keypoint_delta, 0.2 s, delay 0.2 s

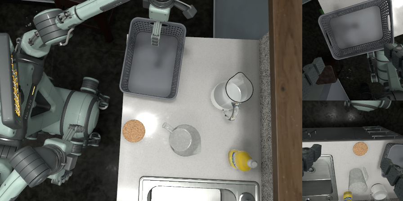R -221 722 -45, 4 100 6, 26 -7 96, 116. L 29 720 342, 0 100 0, -20 0 -98, 116. Camera 1066, 0 99 14, 100 0 0

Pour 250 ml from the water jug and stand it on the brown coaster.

R510514494512520553554463526 L500500500
